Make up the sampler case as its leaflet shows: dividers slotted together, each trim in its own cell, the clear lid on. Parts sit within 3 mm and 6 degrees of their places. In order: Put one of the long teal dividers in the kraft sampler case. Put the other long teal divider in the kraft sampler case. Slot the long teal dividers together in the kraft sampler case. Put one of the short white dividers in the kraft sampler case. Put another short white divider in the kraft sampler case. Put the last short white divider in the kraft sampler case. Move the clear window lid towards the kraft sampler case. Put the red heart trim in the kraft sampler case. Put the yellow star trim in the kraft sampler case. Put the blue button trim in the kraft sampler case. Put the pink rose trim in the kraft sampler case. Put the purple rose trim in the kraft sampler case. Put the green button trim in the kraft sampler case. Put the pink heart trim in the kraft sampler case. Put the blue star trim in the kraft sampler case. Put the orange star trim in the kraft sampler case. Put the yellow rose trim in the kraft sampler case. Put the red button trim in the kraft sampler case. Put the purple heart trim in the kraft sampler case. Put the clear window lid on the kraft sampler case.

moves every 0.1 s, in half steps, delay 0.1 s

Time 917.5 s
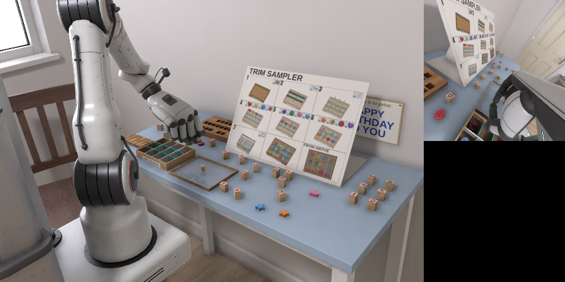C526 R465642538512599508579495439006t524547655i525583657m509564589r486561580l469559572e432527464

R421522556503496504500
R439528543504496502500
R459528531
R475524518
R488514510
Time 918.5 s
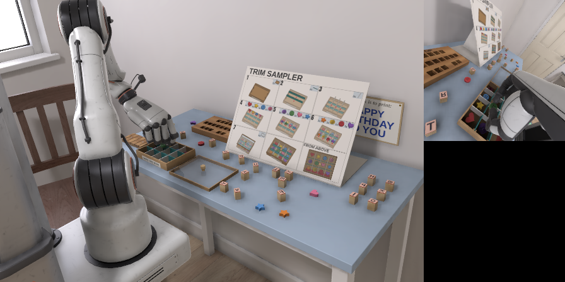C526 R447650551511599509580496441006t524547655i525583657m509564589r486561580l469559572e426534475

R502498496
hold
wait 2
R492502498
R485504499
R487504500500498500500
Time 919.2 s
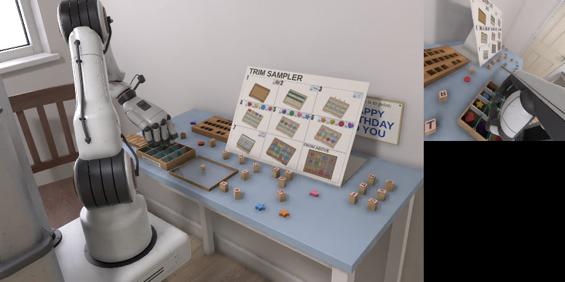C526 R445650551511599509581496441006t524547655i525583657m509564589r486561580l469559572e426534476

R496502498
R501504498
R501508498
R501508498
hold
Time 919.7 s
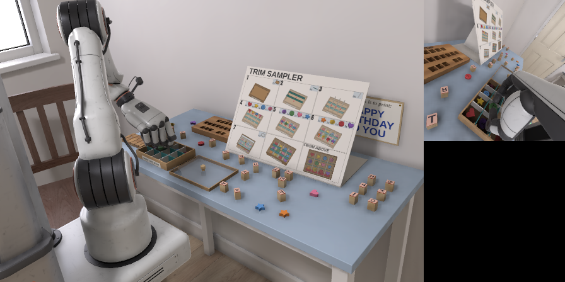C526 R444652551511599509581496442006t524547655i525583657m509564589r486561580l469559572e425534476

hold
hold
Rt501504498i501497499
Rt501500500i500499500
Rt500499500i500501500
Rt500498500i500502500
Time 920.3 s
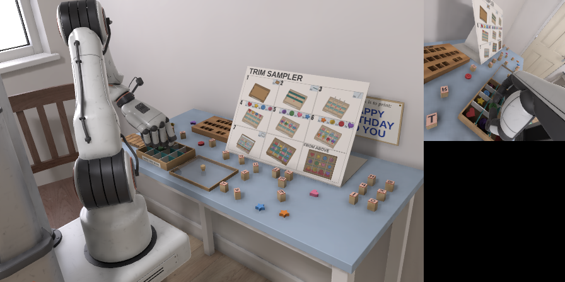C526 R444652551511599509581496442006t525546655i525584657m509564589r486561580l469559572e425534476

R501494498t499497500i499503500
R501486498t500493500i499508500m500498507r500497504l501497504
R501474498t500496500m500497510r500498505l501496505
R502468496m500498511r500497509l500499506
R514478490499502502500m499500508l500499504
